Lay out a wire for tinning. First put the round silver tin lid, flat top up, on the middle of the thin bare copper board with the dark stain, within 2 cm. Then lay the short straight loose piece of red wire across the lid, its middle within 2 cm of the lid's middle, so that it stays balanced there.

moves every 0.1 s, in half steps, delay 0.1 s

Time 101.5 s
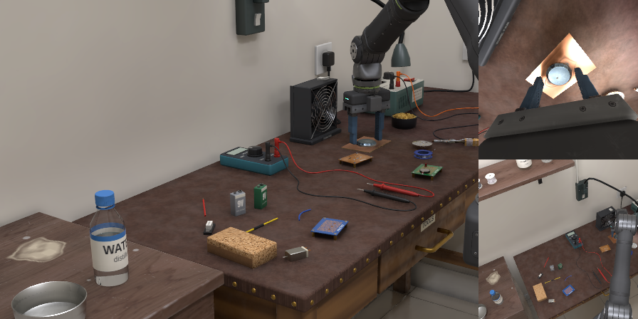C518 R577640704500600500593500538063

R458440445
R443450427500502500500
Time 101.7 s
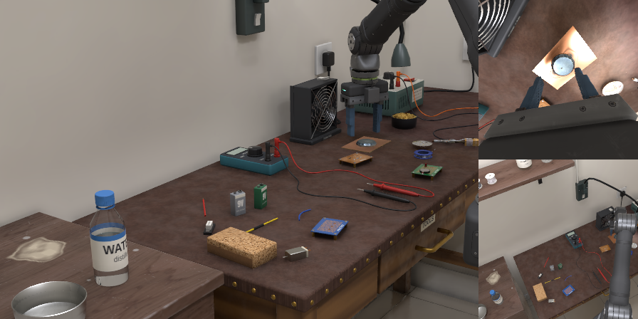C518 R573632700500600500593500537063

R435464418498506501500
R434474416498508501500
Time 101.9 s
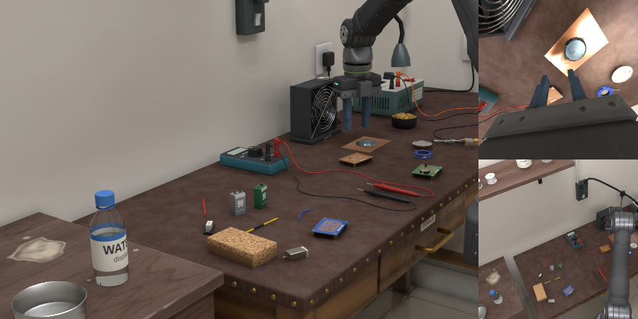C518 R567627691500600501593499536027

R431478413500508500500
R431480413500508500500
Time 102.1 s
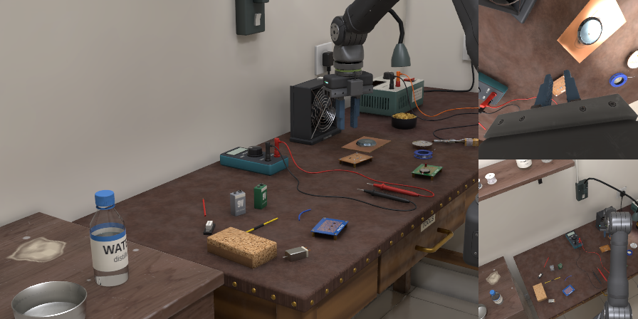C518 R562625685500600500594500534024

R431480413498508501500
R433480412498508501500
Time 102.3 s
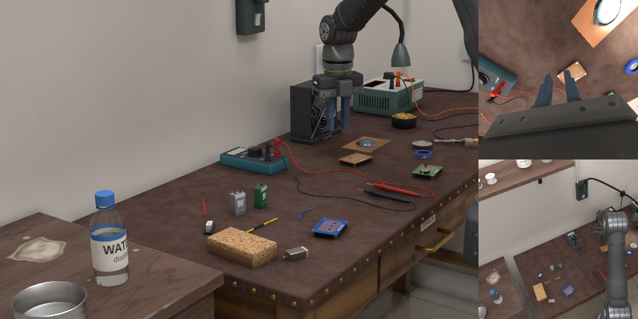C518 R553622673500600501595499530024

R432482414498508501500
R428486416500508500500
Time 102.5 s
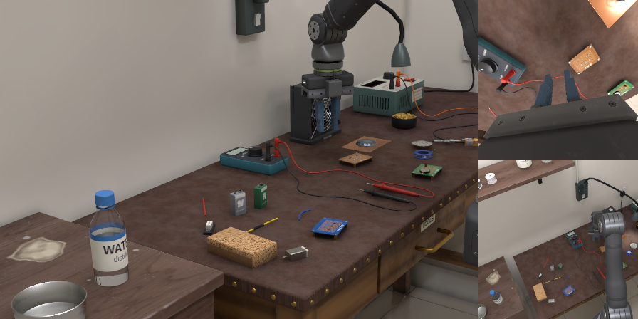C518 R547621666500600500596500528024

R424490415500508500500
R421496421500508500500
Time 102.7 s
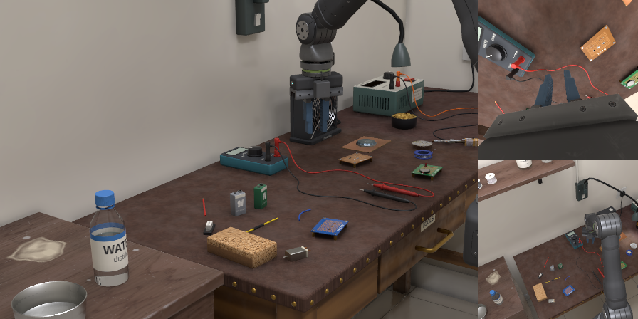C518 R538619655500600501597499524024

R419502426498508501500
R416510429498508501500
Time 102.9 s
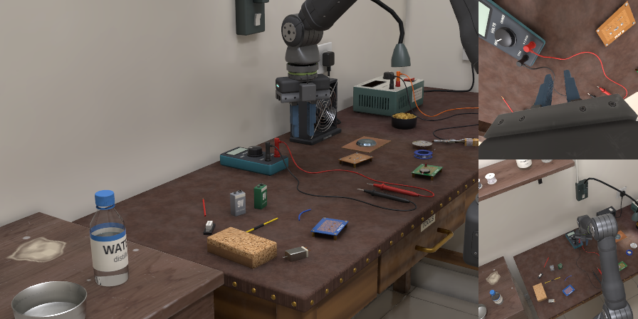C518 R529619647501600501598499521024

R412514430498508501500
R409518434500508500500
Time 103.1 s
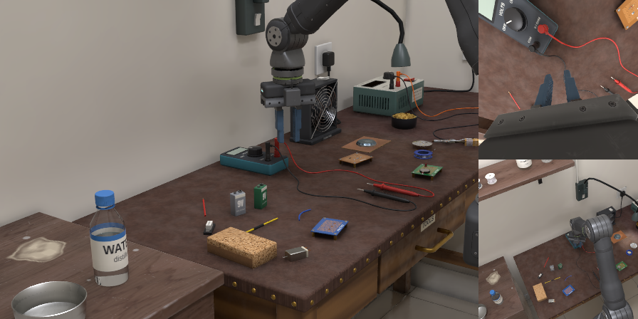C518 R523619641501600500598499519024

R412520437501508502500
R410522435499508503500
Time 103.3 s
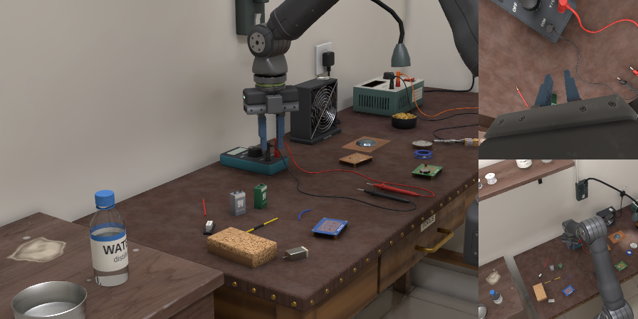C518 R511622633501600501599499515024

R410520435498508501500
R410522437500506500500
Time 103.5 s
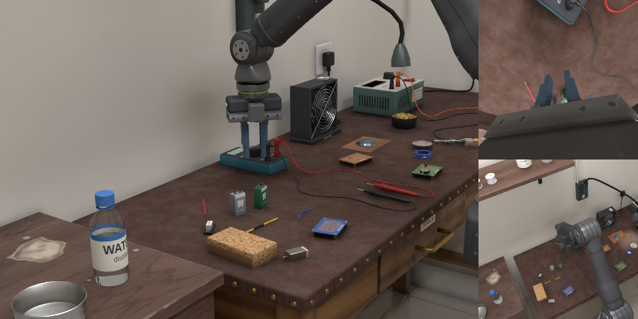C518 R502624626500600500599500512024

R410522435500506500500
R413524439
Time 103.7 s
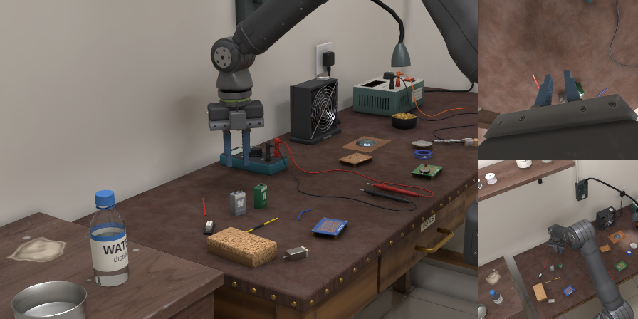C518 R495626621501600500599499511024

R421528444499504503500
R445530461
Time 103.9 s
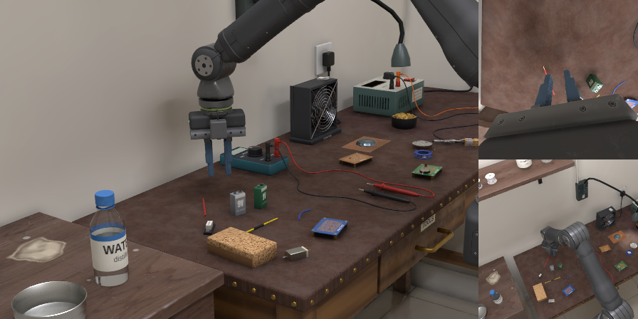C518 R483629613501600500600499509024

R467528476
R486516490
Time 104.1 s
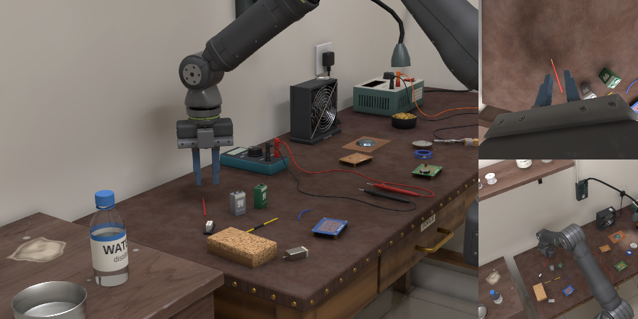C518 R478632609500600500600500508024

R495506498500500500500
hold
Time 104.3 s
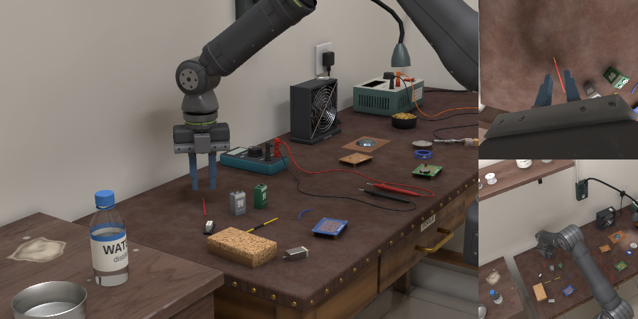C518 R477634608500600500600500508024

R500500500
R500502500
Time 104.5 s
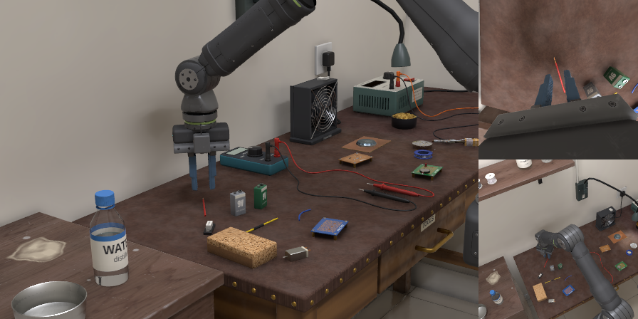C518 R477634608500600500600500508024

R500514500
R497528499
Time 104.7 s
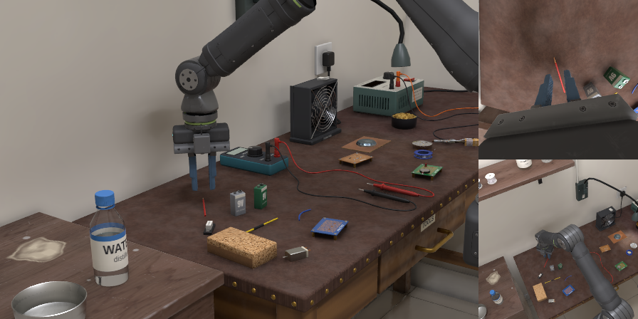C518 R477634608500600500600500508024

R497534499
R499530498
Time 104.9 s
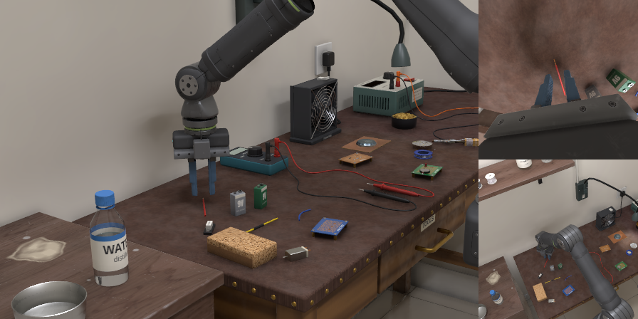C518 R477637608500600500600500508024

R500524500
R500516500
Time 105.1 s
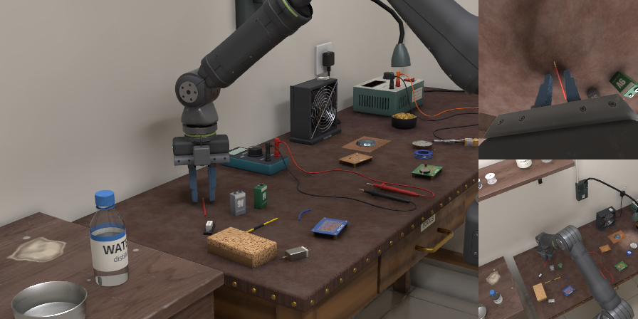C518 R477640608500600500600500508024

R500510500
R500504500
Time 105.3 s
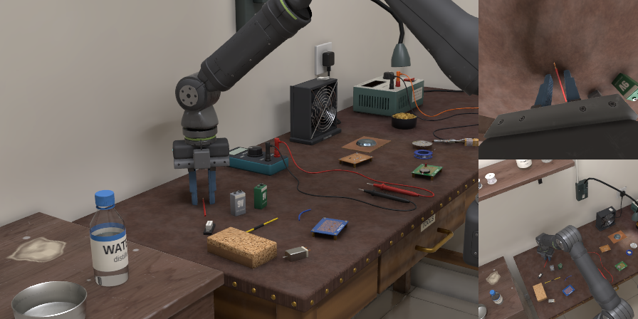C518 R477642608500600500600500508024

R500502500500500500476
hold
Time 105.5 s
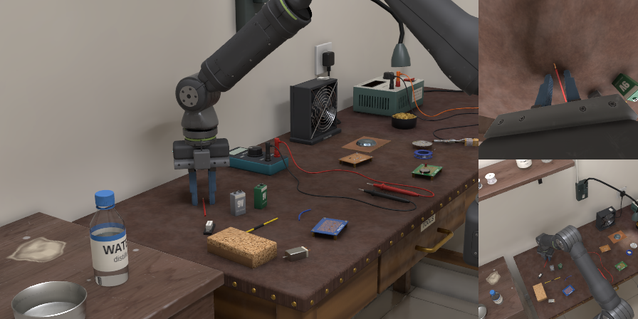C518 R477642608500600500600500508024

hold
hold
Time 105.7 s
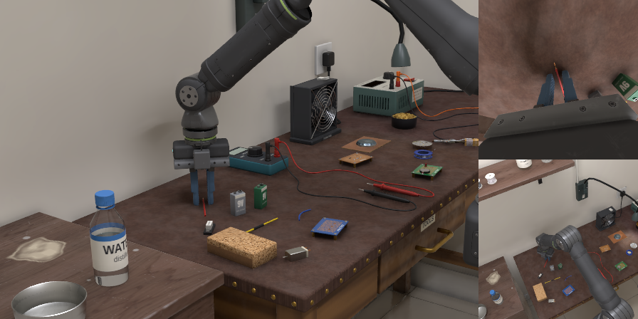C518 R476642608500600500600500508018

hold
hold
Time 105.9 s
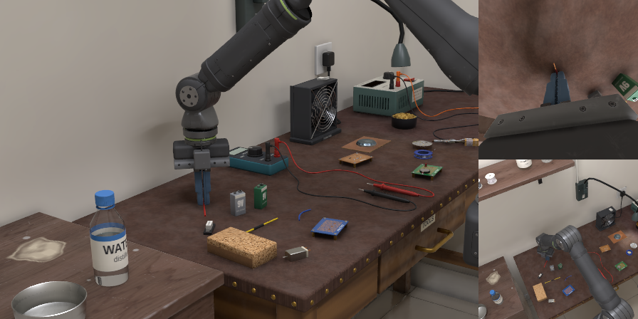C518 R477642608500600500600500508002

R500500500
R500488500
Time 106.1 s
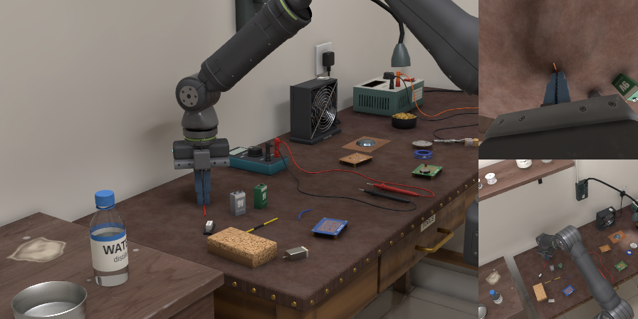C518 R477642608500600500600500508002

R500474500
R500468500
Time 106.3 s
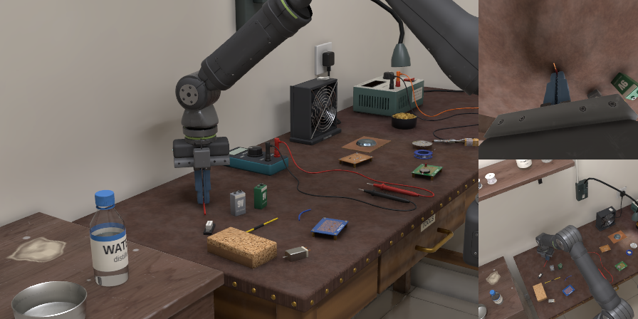C518 R477641608500600500600500508002

R500472500
hold
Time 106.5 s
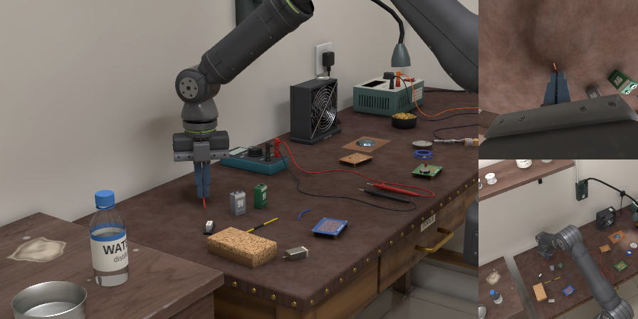C518 R477637608500600500600500508002

R500496500
hold
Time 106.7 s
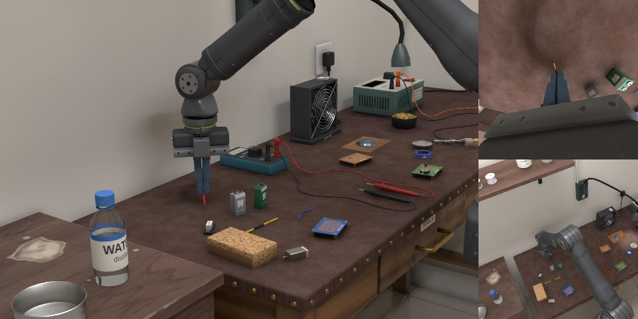C518 R477636608500600500600500508002

hold
R508482505
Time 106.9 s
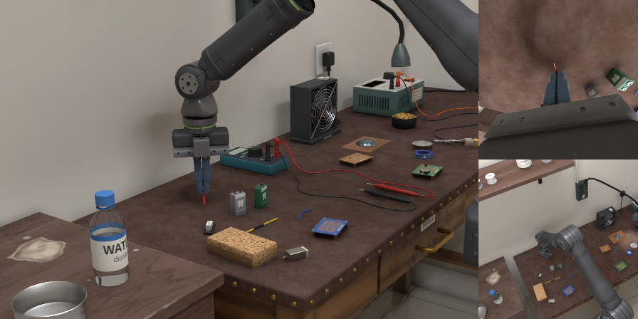C518 R477636608500600500600500508002

R521466516
R543460535
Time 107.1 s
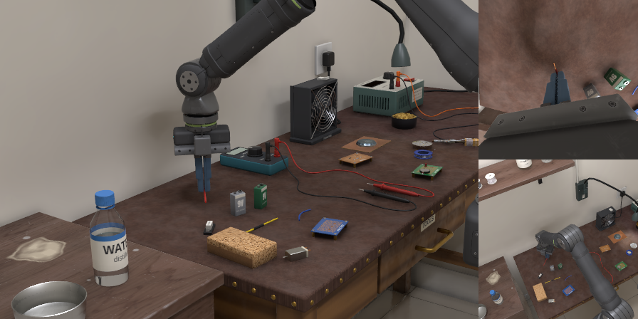C518 R477635609500600500600500508002

R566466550
R578470561
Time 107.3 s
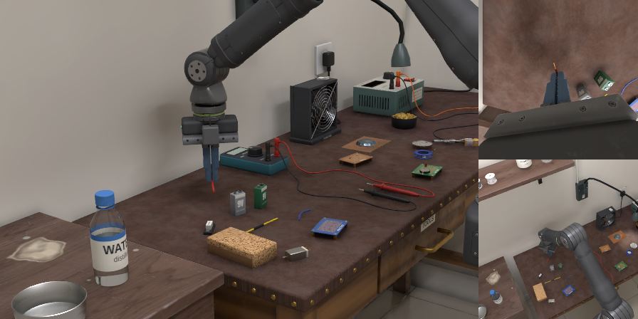C518 R481630612500600500600500508002

R583476563
R586480564
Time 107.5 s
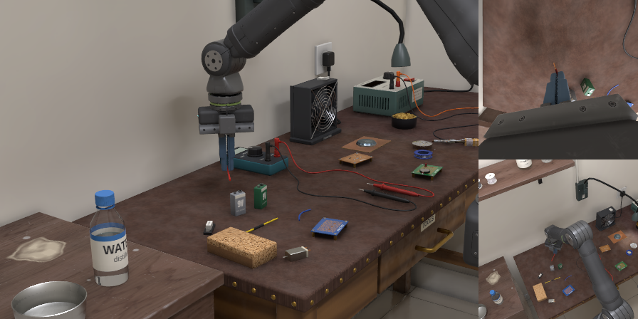C518 R491626620500600500600500508002

R586480564
R587480566
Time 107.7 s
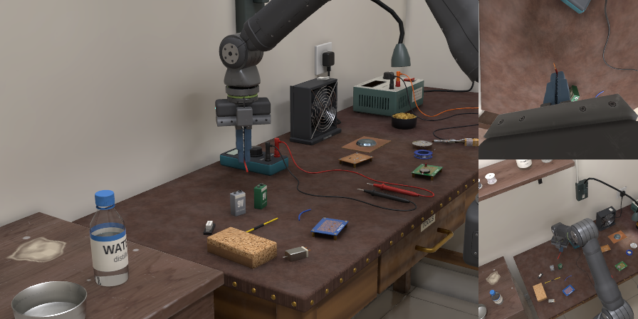C518 R498625625500600500600500508002

R587482566
R588482565
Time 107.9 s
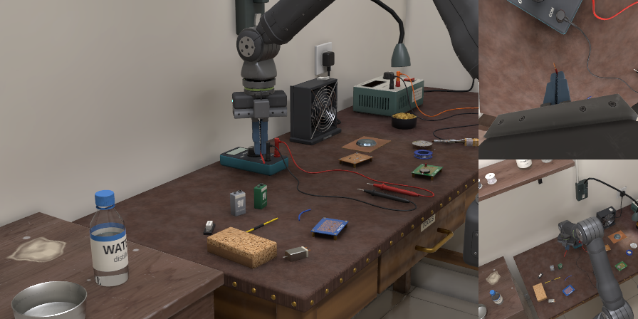C518 R509622633500600500600500508002

R587482566
R583484569
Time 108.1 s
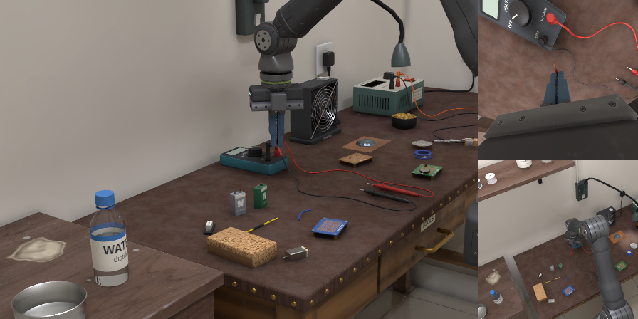C518 R519620640500600500600500508002

R580492571
R580498577
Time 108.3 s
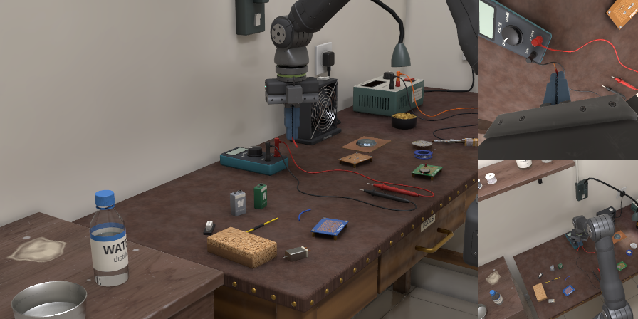C518 R527619647500600500600500508002

R575502576
R574508583
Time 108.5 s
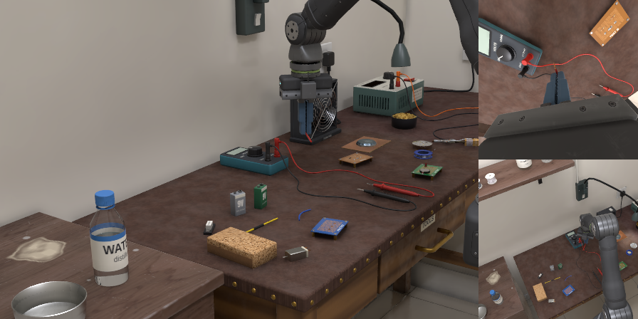C518 R533619653500600500600500508002

R568512584
R566518584
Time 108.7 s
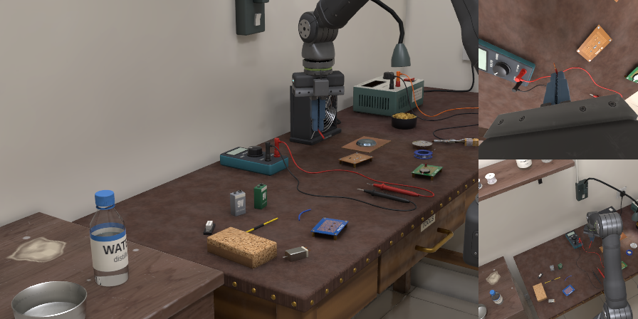C518 R543620664500600500600500508002

R566518584
R566520584
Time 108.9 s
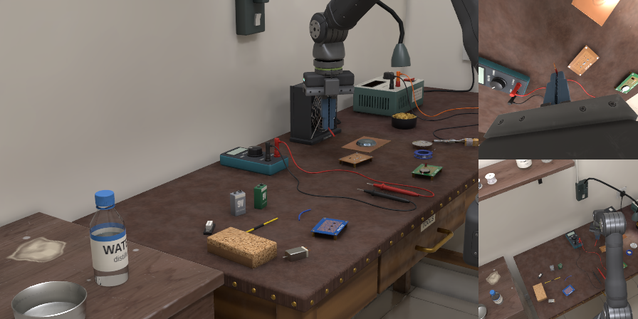C518 R548621671500600500600500508002

R567520588
R564520587
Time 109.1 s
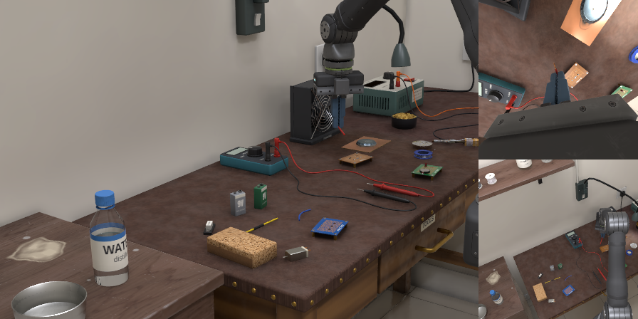C518 R557624682500600499600500508002

R564520585
R561524584
